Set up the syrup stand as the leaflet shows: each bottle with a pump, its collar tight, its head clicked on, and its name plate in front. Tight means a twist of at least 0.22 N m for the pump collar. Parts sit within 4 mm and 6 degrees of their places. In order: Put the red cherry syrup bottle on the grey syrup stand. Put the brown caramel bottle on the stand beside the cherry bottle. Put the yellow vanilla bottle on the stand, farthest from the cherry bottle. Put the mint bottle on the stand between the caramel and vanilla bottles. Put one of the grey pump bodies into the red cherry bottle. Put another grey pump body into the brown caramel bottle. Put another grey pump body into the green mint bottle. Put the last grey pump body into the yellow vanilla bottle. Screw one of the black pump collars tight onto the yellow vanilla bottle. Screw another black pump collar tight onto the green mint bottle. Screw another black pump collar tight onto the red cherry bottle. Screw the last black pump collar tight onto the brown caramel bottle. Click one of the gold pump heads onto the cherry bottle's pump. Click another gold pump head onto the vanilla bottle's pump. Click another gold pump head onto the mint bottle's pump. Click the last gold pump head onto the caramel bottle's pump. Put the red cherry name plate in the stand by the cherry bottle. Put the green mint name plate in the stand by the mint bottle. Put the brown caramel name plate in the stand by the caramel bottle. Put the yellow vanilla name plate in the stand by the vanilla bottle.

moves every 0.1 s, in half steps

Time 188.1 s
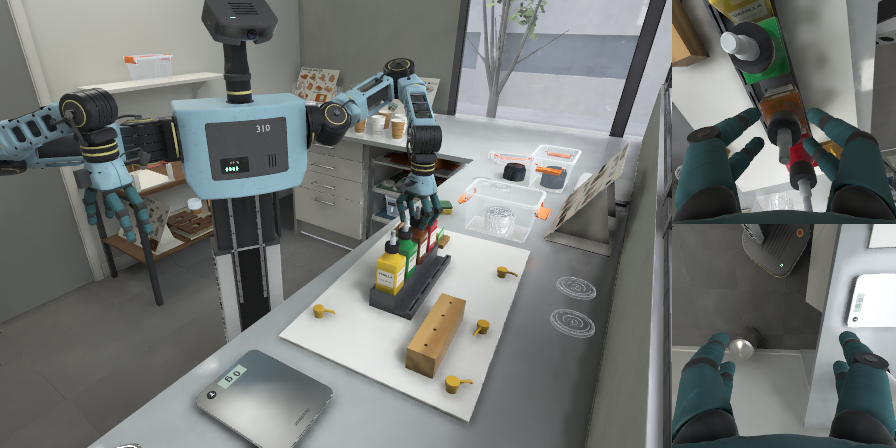C527 R392593432500600500584500446112t519434631i519566631m481566631r481434631e324564457 L553624501499600500430500571047t519531631i519468631m481469631r481531631e545542572

L499498502500368500500m500502500r500498500
L498500501500368500500
L498500501500368500500
L498500501500368500500i500501500
L499498502500366500500
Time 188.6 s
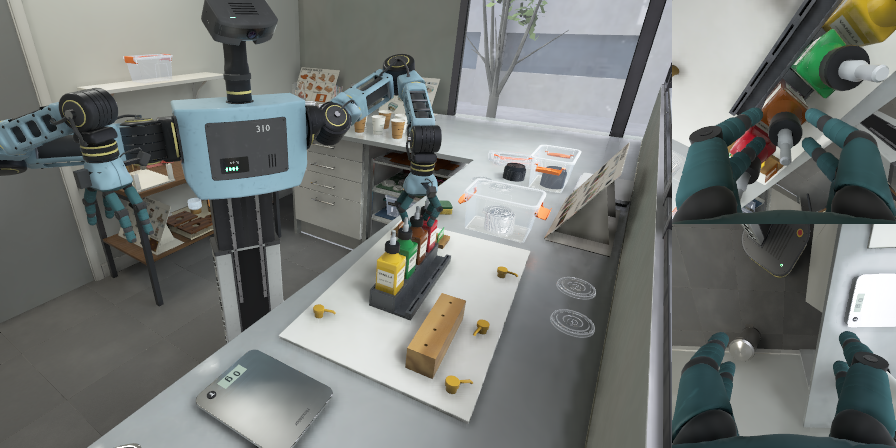C527 R392593432500600500584500446112t519434631i519566631m481566631r481434631e324564457 L553624501500600500403500477043t518530631i519470631m481471631r481529631e545539571

L499498502500366500500e499494498
L499500502500366500500
L499500502500368500500
L499500502500368500500
L498498501500368500500
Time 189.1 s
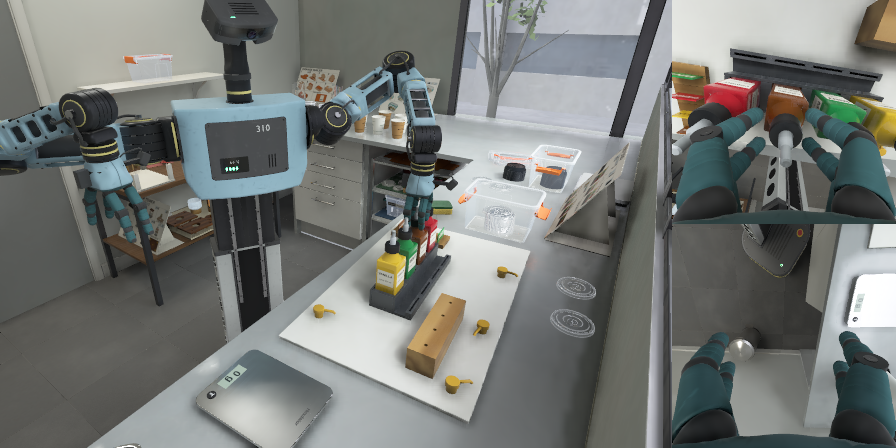C527 R392593432500600500584500446112t519434631i519566631m481566631r481434631e324564457 L553624501500600500461500408043t518530631i519471631m481471631r481529631e544537570

L498498501500366500500t500496500i500505500m500505500r500496500
L498498501500366500500
L499500502499368502500t500496500r500496500
L499500502499368502500i500505499m500504499r500495499
L499500502500366500500t500491498i500515496m500514496r500485496
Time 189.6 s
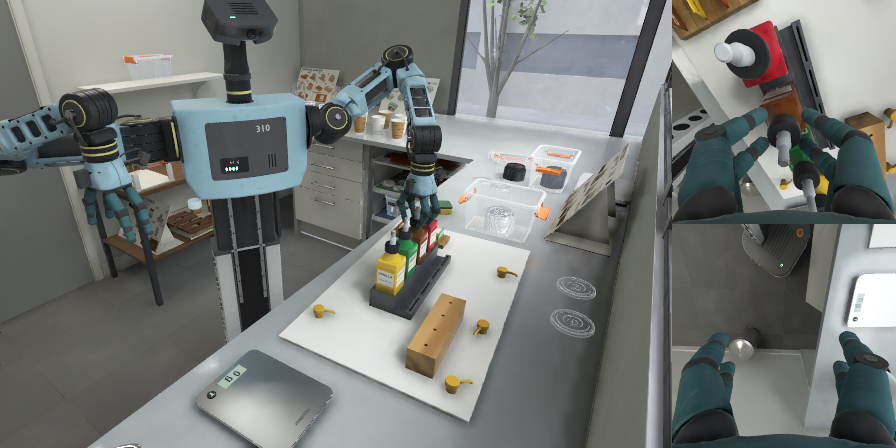C527 R392593432500600500584500446112t519434631i519566631m481566631r481434631e324564457 L553624501499600499567500426034t518525631i519476631m481476631r481524631e543533568

L499500502500366500500t500497500i500506499m500505499r500495499
L499500502500368500500t500492498i500512497m500512497r500489497
L499498502499368502500t500504501i500492502m500493502r500508502
L499498502499374502500i500490502m500492502r500509503
L499498502500412500500i500487503m500489503r500511503
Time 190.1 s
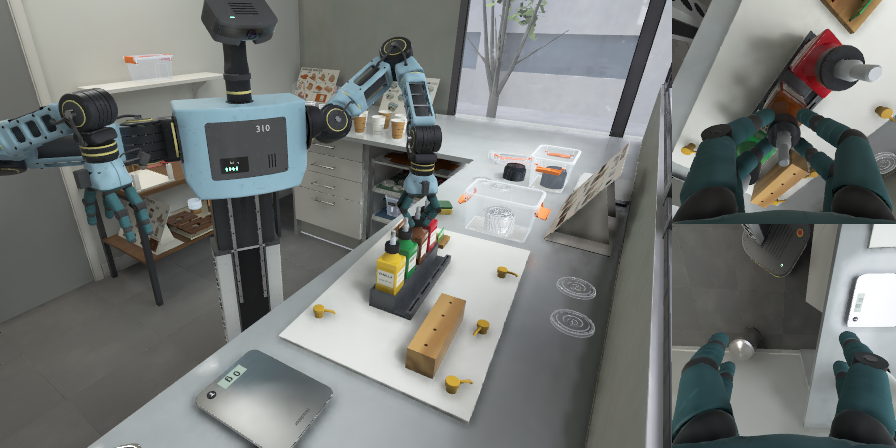C527 R392593432500600500584500446112t519434631i519566631m481566631r481434631e324564457 L553624500500600499598500519026t518522630i519480630m481479630r481521630e541528565

Lt500502501i500494501m500495501r500505501
L499500502500488500500i500499500m500499500r500501500
Lm500502499r500498499
Li500502500r500498500
Lt500494500i500506500m500506500r500494500
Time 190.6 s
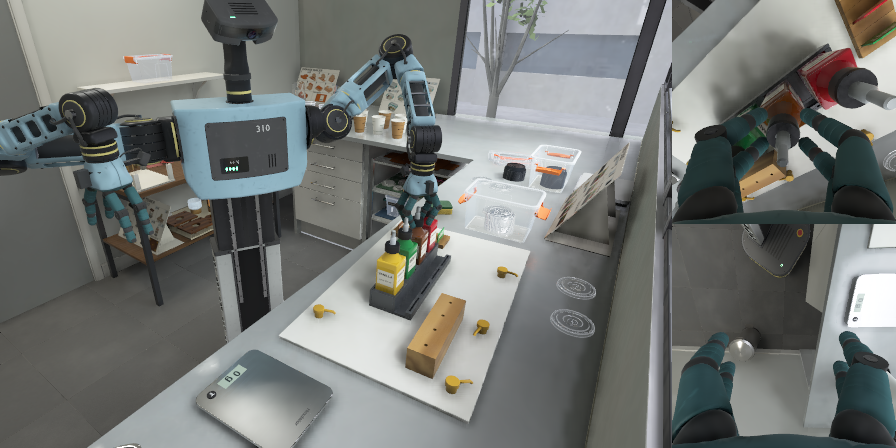C527 R392593432500600500584500446112t519434631i519566631m481566631r481434631e324564457 L553624501500600500593500538032t518524631i519475631m481476631r481524631e541527564

L498498501500502500500t500488500i500512500m500512500r500488500
L498498501500504500500t500488500i500512500r500488500
L498500501500506500500t500497499i500506499m500505499r500494499
L499500502t500490495i500518492m500518492r500482492
L499500502500506500500t500482490i500528484m500529484r500471483
